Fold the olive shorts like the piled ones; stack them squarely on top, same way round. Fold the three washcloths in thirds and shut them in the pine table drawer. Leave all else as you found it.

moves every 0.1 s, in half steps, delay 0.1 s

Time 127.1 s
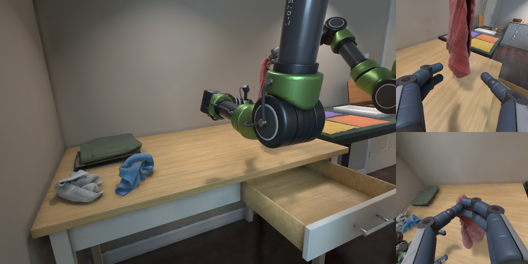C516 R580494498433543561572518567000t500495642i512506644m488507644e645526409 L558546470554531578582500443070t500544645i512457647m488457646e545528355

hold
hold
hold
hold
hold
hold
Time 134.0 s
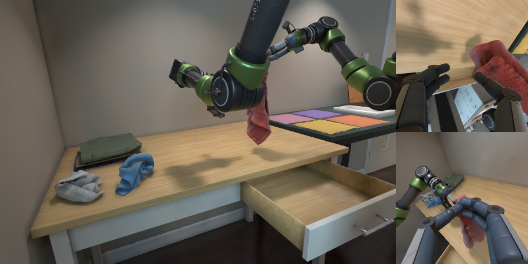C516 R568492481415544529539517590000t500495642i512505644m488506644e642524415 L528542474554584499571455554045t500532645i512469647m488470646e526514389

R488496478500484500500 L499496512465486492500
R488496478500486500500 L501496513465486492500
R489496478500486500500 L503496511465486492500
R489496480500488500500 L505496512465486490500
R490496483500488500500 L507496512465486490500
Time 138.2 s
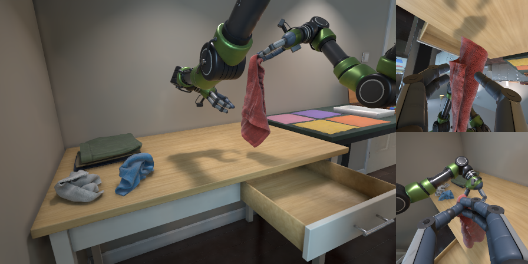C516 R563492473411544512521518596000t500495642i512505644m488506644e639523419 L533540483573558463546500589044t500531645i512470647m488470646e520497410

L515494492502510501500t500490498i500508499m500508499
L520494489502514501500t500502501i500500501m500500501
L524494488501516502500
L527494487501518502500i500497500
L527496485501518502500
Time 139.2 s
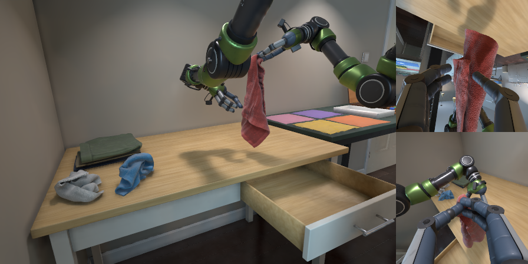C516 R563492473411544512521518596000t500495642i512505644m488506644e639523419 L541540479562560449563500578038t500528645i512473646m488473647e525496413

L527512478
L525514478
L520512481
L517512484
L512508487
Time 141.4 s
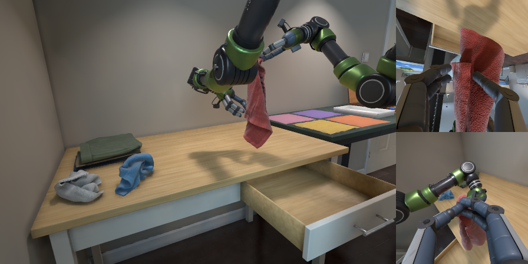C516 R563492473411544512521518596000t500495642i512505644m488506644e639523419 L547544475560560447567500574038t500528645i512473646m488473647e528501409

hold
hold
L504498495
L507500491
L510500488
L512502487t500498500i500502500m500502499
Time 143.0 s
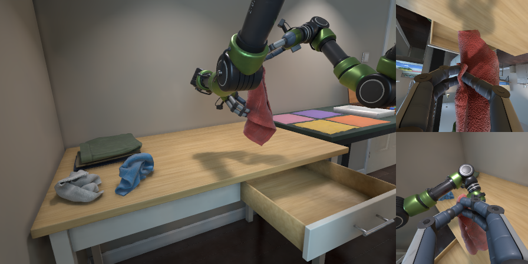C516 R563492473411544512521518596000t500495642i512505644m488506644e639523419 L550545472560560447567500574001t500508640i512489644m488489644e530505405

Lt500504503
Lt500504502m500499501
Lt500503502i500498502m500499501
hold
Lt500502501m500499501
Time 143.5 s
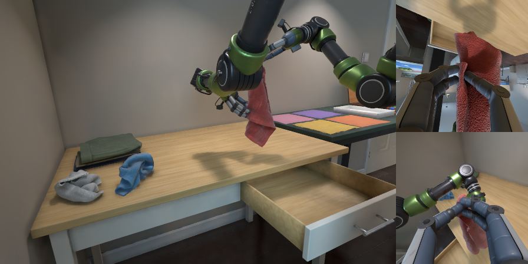C516 R563492473411544512521518596000t500495642i512505644m488506644e639523419 L550545472560560447567500574009t500513644i512486646m488488646e530505405

hold
hold
hold
hold
hold
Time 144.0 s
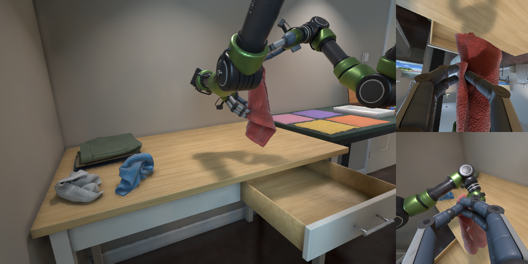C516 R563492473411544512521518596000t500495642i512505644m488506644e639523419 L550545472560560447567500574011t500514645i512486646m488487646e530505405

hold
hold
hold
Lt500501501
hold
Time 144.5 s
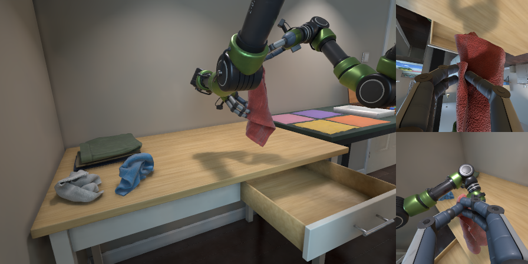C516 R563492473411544512521518596000t500495642i512505644m488506644e639523419 L550545472560560447567500574011t500514645i512486646m488487646e530505405

Li500499500
hold
Lt500499500
hold
Li500501500
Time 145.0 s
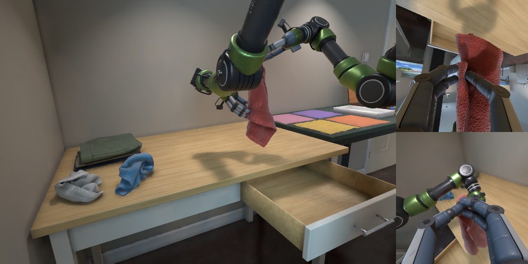C516 R563492473411544512521518596000t500495642i512505644m488506644e639523419 L550545472560560447567500574012t500515646i512485646m488487646e530505405

hold
hold
hold
hold
hold
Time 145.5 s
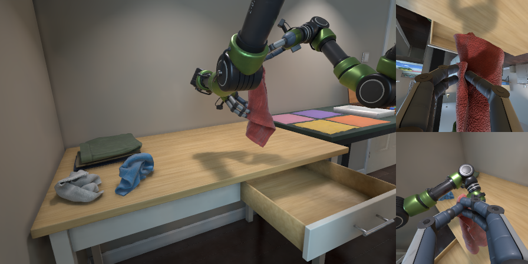C516 R563492473411544512521518596000t500495642i512505644m488506644e639523419 L550545472560560447567500574011t500514645i512486646m488487646e530505405

hold
hold
hold
hold
hold
hold
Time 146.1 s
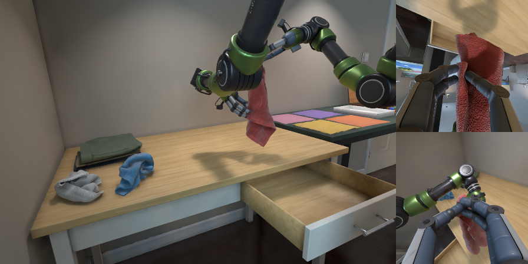C516 R563492473411544512521518596000t500495642i512505644m488506644e639523419 L550545472560560447567500574011t500514645i512486646m488487646e530505405

hold
hold
hold
hold
hold
L503498497t500498500i500503500m500502500
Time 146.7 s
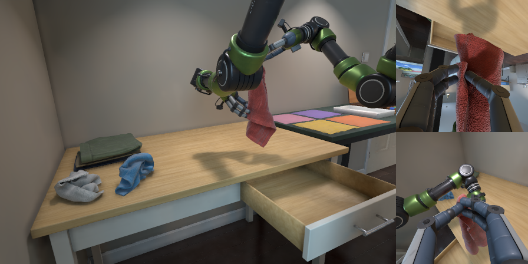C516 R563492473411544512521518596000t500495642i512505644m488506644e639523419 L550545472560560447567500574011t500514645i512486646m488487646e530505405

L504498495t500494498i500504499m500503499
Lt500488495i500508497m500508497
Lt500485493i500511496m500511496
Lt500490496i500508497m500508497
Lt500490496i500509497m500508497
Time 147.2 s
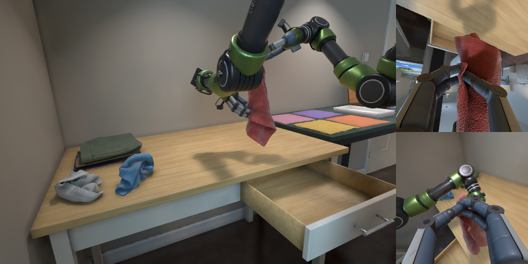C516 R563492473411544512521518596000t500495642i512505644m488506644e639523419 L550545471560560447567500574000t500507643i512490645m488492645e530505405

Lt500483491i500515494m500514494
Lt500480488i500518492m500517492
Lt500479488
hold
hold
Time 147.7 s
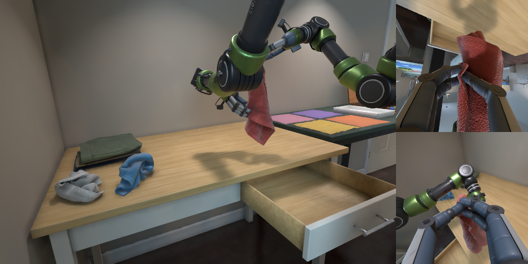C516 R563492473411544512521518596000t500495642i512505644m488506644e639523419 L550545471560560447567500574000t500506643i512491645m488493645e530505405

hold
hold
hold
hold
hold
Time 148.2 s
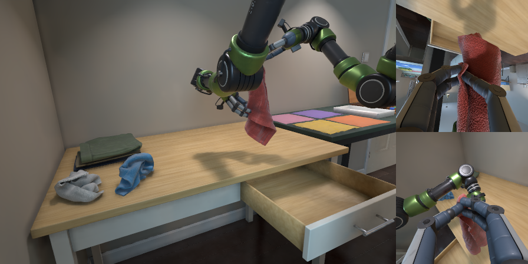C516 R563492473411544512521518596000t500495642i512505644m488506644e639523419 L550545471560560447567500574000t500506643i512491645m488493645e530505405

hold
hold
hold
hold
hold
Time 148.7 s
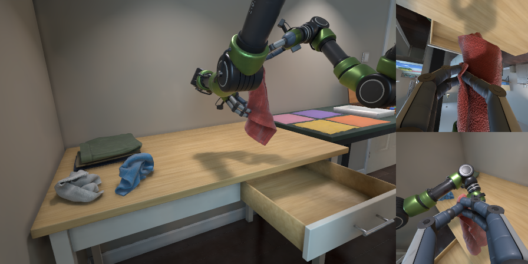C516 R563492473411544512521518596000t500495642i512505644m488506644e639523419 L550545471560560447567500574000t500506643i512491645m488493645e530505405

hold
R505500504 L498496499
R511502511 L493492502
R517504519498504501500 L490488506505498504500
R521506522496508501500 L487486509509496505500
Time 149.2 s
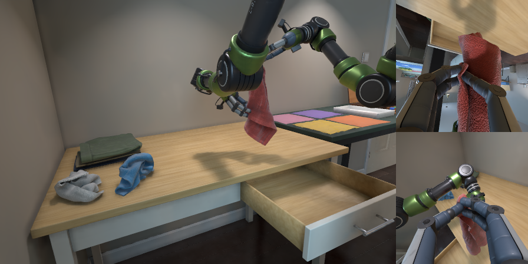C516 R564492474411544512521518596000t500495642i512505644m488506644e640523419 L550544472560560447567500574000t500506643i512491645m488493645e530505405

R522508527489514501500 L485484508516492509500
R525510530485520500500 L483482510524490511500
R524510532484524500500 L483480510527488514500
R526510532484526500500 L484480512529486514500
R526512534484528500500 L484480514529486514500
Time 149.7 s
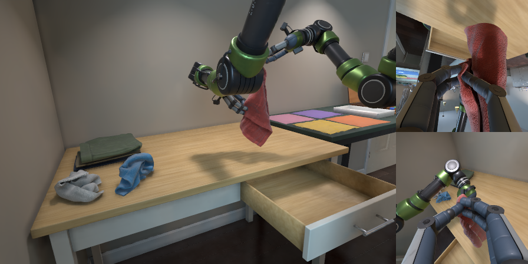C516 R568494480412545518531525592000t500495642i512505644m488506644e642523418 L547541474558570458563494578000t500506643i512491645m488493644e530508401

R525514536484528500500 L484480514529486514500
R525516536482526499500 L486480515529486514500
R523516538484526500500 L486480515529486514500
R521516537484526500500 L486480515529486514500
R521518537484526500500 L487480517529486514500
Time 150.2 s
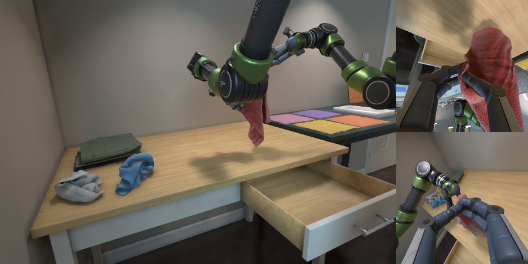C516 R573497487417548527547535581000t500495642i512505644m488507644e644524416 L543538478553582479556485581000t500506643i512491645m488493644e532513395

R521518537482528499500 L487480517529486514500
R521520537481528501500 L489480518529486514500
R521522537482528499500 L488480520529486514500
R518522538484526500500 L490480520529486514500
R518522538484526500500 L490480522529486514500
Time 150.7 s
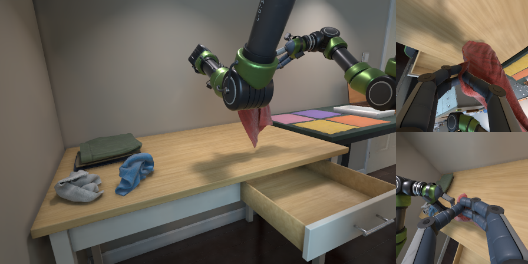C516 R577501495422552536560544567000t500495642i512505644m488507645e645524415 L541535483546589500550474582000t500506643i512491645m488494644e533516389

R518522540484526500500 L492482523529488514500
R518524540484526500500 L492482523529486514500
R516526540484526500500 L494482523529486514500
R514528539482526499500 L494482523529486514500
R514528539481528501500 L493480525529486514500
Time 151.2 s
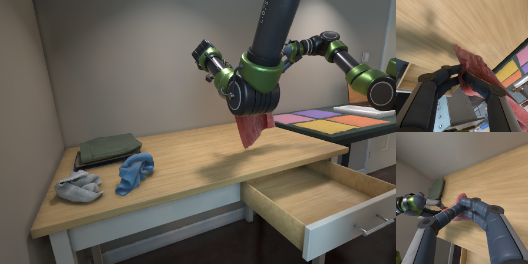C516 R580506504429557542570551550000t500495642i512505644m488507645e646525414 L539532488536591521546463581000t500506643i512491645m488494644e536519385

R513528541482528499500 L495480526529488514500
R511528541484528500500 L494480528529486514500
R511530543484526500500 L496482528529486514500
R509530542484526500500 L496482528531486515500
R509532542484526500500m500483492 L498482529531486515500
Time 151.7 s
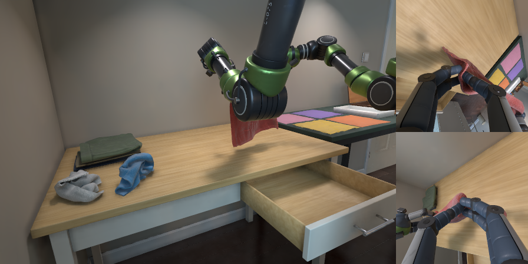C516 R583512512437562547578555530000t500495642i512505644m488507645e645524415 L537528494525588541543452577000t500506643i512491645m488494644e539521380

R509532542484526500500 L498482531531486515500
R509534542484526500500 L500484531529486514500
R509532542484526500500 L500484531529486514500
R508530540484524500500t500518490 L500486529525488513500
R505526535485522500500 L499486525524490511500
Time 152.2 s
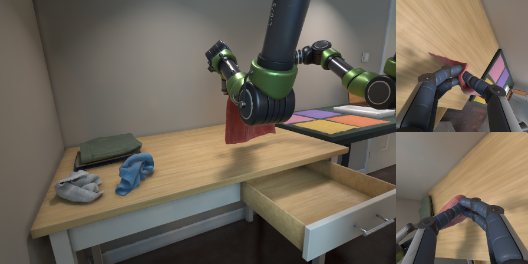C516 R584519521446568549581557510000t500495642i512505644m488507645e644524417 L537525501512580559541442570000t500506643i512491645m488494644e541523377

R505520526489518501500 L500488521518492509500
R503516518492514500500 L500492515515494506500
R504510509 L500494508509496505500
R501504504
hold
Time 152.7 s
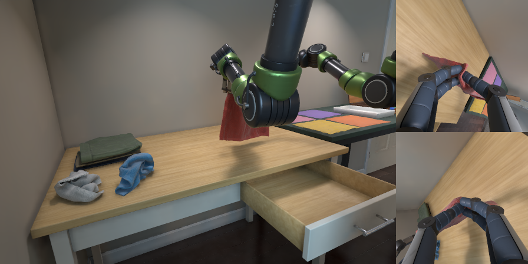C516 R585523526451572549582558498000t500495642i512505644m488507645e644523418 L537523505505573568541437565000t500506643i512492645m488494644e542523376

hold
hold
hold
hold
hold
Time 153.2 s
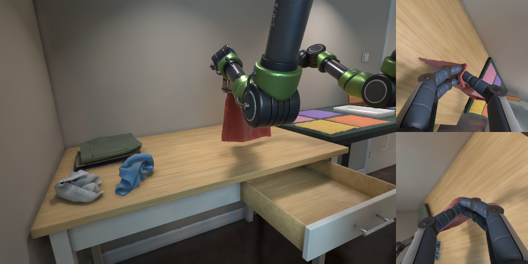C516 R585523526451572550582558497000t500495642i512505644m488507645e644523419 L537523505505573568542437565000t500506643i512492645m488494644e543523376

hold
hold
hold
hold
hold
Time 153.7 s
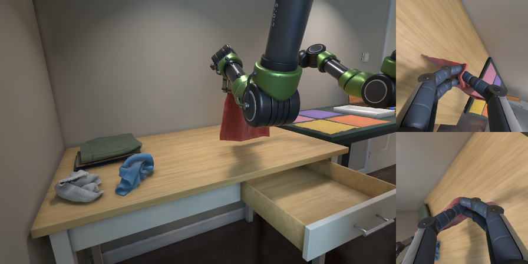C516 R585523526451572550582558497000t500495642i512505644m488507645e644523419 L537523505505573568542437565000t500506643i512492645m488494644e543523376

hold
R502504494496500499500 L502504494502500501500
R505510491494500498500 L503510490
R507518483492500498500 L505518483500500500500
R511524476493500496500 L509524476496500499500
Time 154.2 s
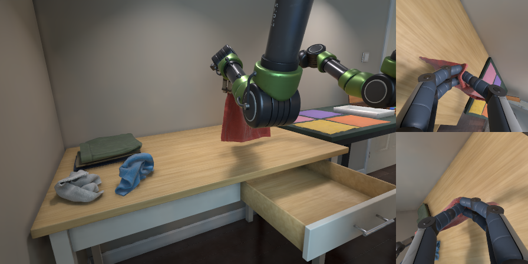C516 R586524526451573548582557496000t500495642i512505644m488507645e644523418 L537524505504573568542436565000t500506643i512492645m488494644e543524374

R514530466493500496500 L514530466495500496500
R516534459493500496500 L518534459493500496500
R519536453491500495500 L520538452493500496500
R520538450490500497500 L520538450492500498500
R520538450490500497500 L521538448490500497500
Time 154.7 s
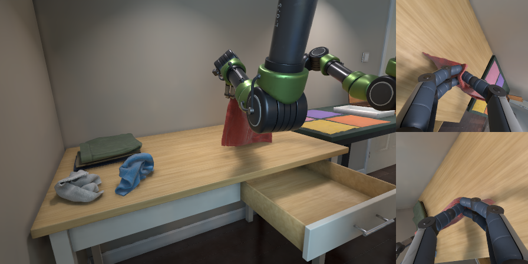C516 R588530519453577544583555493000t500495642i512505644m488507645e646525412 L540530498506575566540438567000t500506643i512492645m488494644e545526367

R521538448490500497500 L520538450491500495500
R520538450491500495500 L520538450491500495500
R520540452491500495500 L520542450489500495500
R520542452489500495500 L520542452489500495500
R519544453489500495500 L519544453489500495500
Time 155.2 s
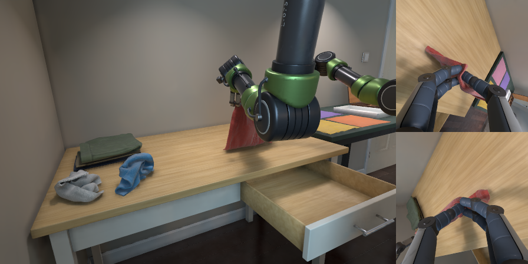C516 R592538510455580539585552490000t500495642i512505644m488507645e647527403 L544538489508579561539442571000t500506643i512492645m488494644e546527359

R519544453487500494500i500486493 L519544455489500495500
R519544455487500494500 L519544455489500495500
R519546455487500494500 L519544455487500494500
R518546457487500494500 L519546455487500494500
R518548457487500494500 L519546455487500494500
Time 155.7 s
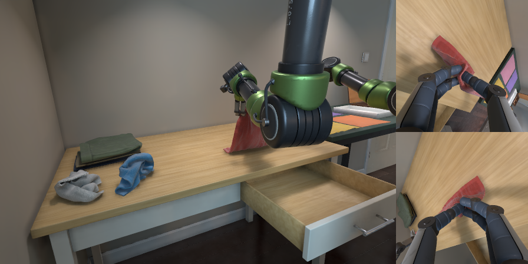C516 R596547501458585532586548486000t500495642i512505644m488507645e649528397 L547547480511583554537446576000t500506643i512492645m488494644e548528352

R518546457487500494500 L517548455487500494500
R518548457487500494500 L516546457487500494500
R518546457487500494500 L516548457487500494500
R517542461489500495500 L515542463487502494500
R514538466489500495500 L514538466488500497500
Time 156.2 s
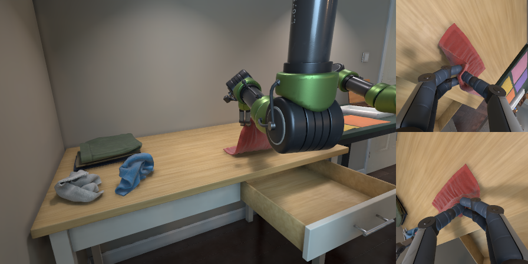C516 R600557493461589525588544482000t500496642i512505644m488507645e650528391 L551557472514587547535451580000t500506643i512492645m488494644e548528346

R511528474491500495500 L511530474490500497500
R508522479 L508522479492500498500
L506512487
R502506492498500499500
R501502496
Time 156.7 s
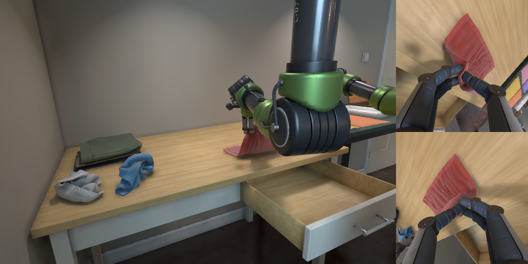C516 R601562489463591521589541480000t500496642i512505644m488507645e650528389 L552562468515590542534455583000t500506643i512492645m488494644e549528344

hold
hold
hold
R502502494 L500502494
R503506490499500498500 L501504490498498499500
R502514484 L502506484494498498500
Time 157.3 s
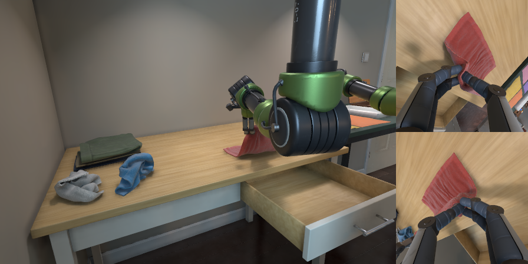C516 R602563488463591520589540480000t500496642i512505644m488507645e650528388 L553562467516590541534456583000t500506643i512492645m488494644e549528344

R504520478497502495500 L503508480492498500500
R506528472495502495500 L508512473490498499500
R507532469493502494500 L507516469487496501500
R508536465492502492500 L508520465484496500500
R508538465492502492500 L508522465484496500500
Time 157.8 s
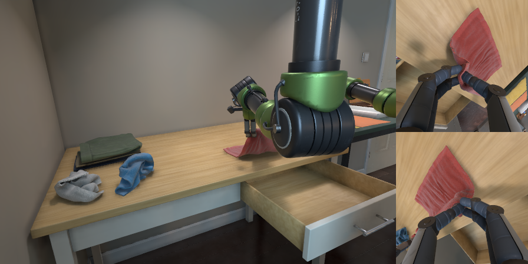C516 R603568483467593518590537478000t500496642i512505644m488507645e651528385 L554565462515592535532462587000t500506643i512492645m488494644e549528342

R508540465493502490500 L508526465481496501500m500516492
R505542468493502490500 L505530466479496500500
R501542473491502489500 L501534473477494502500
R497542482489502489500 L498538485473494501500i500518491
R493540494489500489500i500485492 L491538502471494500500
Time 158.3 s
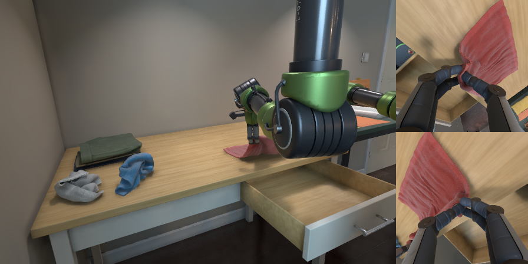C516 R603576478474596512592529475000t500496642i512505644m488507645e652528382 L554571456514597522529475592000t500506643i512492645m488494644e549528342

R488534507489500487500m500482491 L485536517469494500500
R484528518491500489500 L482534528470496502500
R483522524491502489500 L480532536470496502500
R484520527491502489500 L479530538473498501500
R484518529490502491500t500518490 L479528540475498501500
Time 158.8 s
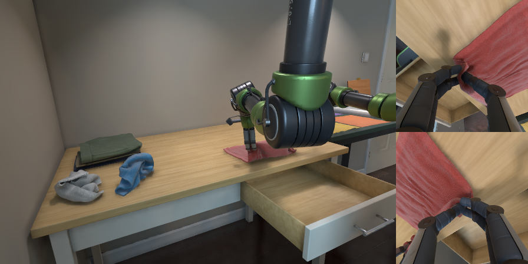C516 R601582481481598505594520472000t500496641i512505644m488507645e650528389 L551579461513599503527494596000t500505643i512492645m488494644e547527356

R483518531492500492500 L479528540477498500500
R483518531492500492500 L480528540477498500500
R483518531492500492500 L480528540477498500500
R485516531493500490500 L480526542477498500500
R486514529494500490500 L481524538479498500500
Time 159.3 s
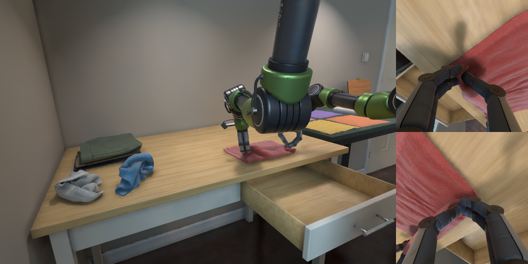C516 R598586487487599500595512471000t500496642i512505644m488507645e647527399 L547584469513598487526509596000t500505643i512491645m488494644e545524373

R489512524494500492500 L483520533484500500500
R490508520496500493500 L487514525487500501500
R494506515 L491510518490500499500
R495504509
hold
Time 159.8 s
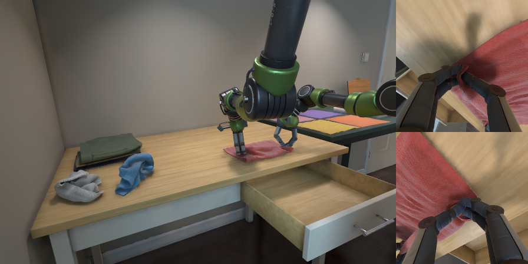C516 R596588491492600497596507471000t500496641i512505645m488507645e645526406 L545588474513597478525518595000t500505643i512491645m488494644e544520384

hold
hold
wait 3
L498500501
hold
hold
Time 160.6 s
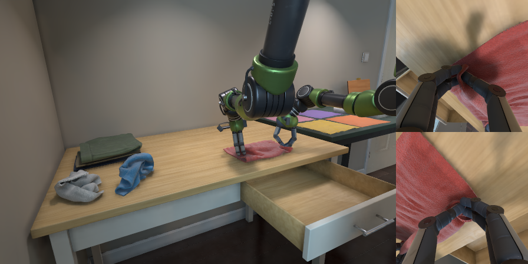C516 R596588491492600497596507471000t500496641i512505645m488507645e644526406 L544588474513596477525519595000t500505643i512491645m488494644e543519385

hold
hold
R499500504 L498498499
R499500510 L497500503
R500500516 L495500505
R501502519t500517490 L494500507i500517492
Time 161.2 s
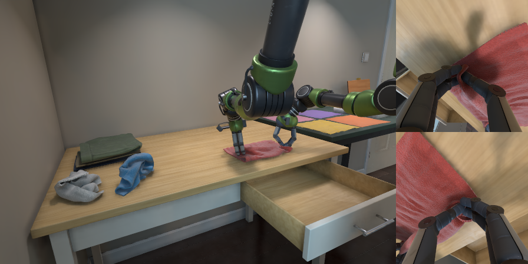C516 R596588493492600497596507471000t500496642i512505645m488507645e644526407 L544588475513596477525519595000t500505643i512491645m488494644e543519386

R502502515t500511494i500491495m500488494 Lt500487493i500512494m500510495
R503500513t500499501i500501500m500499499 L496498505t500500499i500502499m500500499
R504498507t500484504i500514502m500512501 L500496506t500514503i500490501m500488502
R505496504t500482504i500516502m500514501 L502494509t500517503i500488501m500486502
Rt500481503i500514502m500514501 L502494507t500517503i500487501m500485502
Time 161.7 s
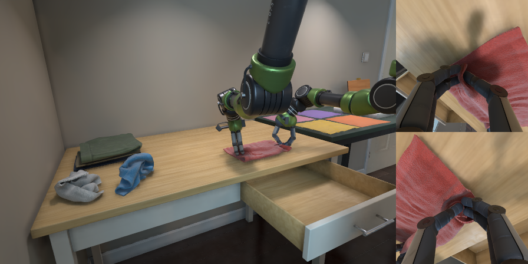C516 R596588495492600497596507471012t500486644i512514646m488514646e644526410 L543588477513596477525519595013t500515645i512485646m488486646e543518387

Rt500487502i500506501m500506501 Lt500507501i500494501m500493501
Rt500491501 Lt500501500i500499500m500498500
Rm500499500 L500498500m500501500
Rt500503499i500498499m500498499 Lt500497499i500502499m500502499
Rt500509497i500495498m500495498 Lt500494498i500504499m500505499
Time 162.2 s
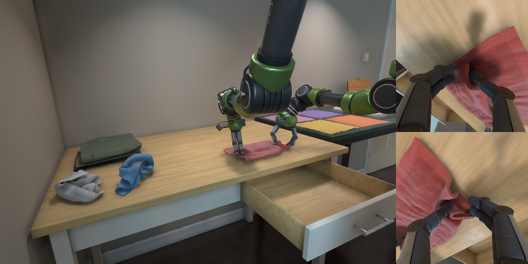C516 R597588495492600497595507471030t500473646i512520647m488520647e644526410 L544588477513596477525519595025t500521645i512480646m488479646e543518388

Rt500514496i500491497m500492497 Lt500494498i500505499
R501496498t500512497 L501496498i500503499
R500490500t500503500i500500499m500501500 L500490500t500502500i500498500m500498500
R498480501t500491502i500510502m500510502 L499482502t500509502i500492501m500492501
R496470507t500485503i500515503m500514503 L496472505t500513502i500489501m500489501
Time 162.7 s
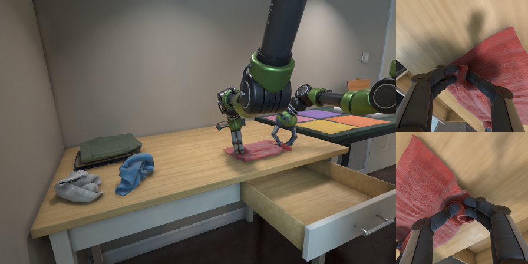C516 R597587495492600497595507471015t500484643i512515645m488516645e644526410 L544587478513596477525519595021t500519644i512481646m488481646e543518388

R492462512500498500500t500487502m500512502 L495464509502502501500
R488460520501492498500 L492460512504508501500
R485462523501486498500i500503500m500503500 L493462517506518502500
R484466527503478497500 L491468518508526502500
R482474528503474497500 L490476520510534503500
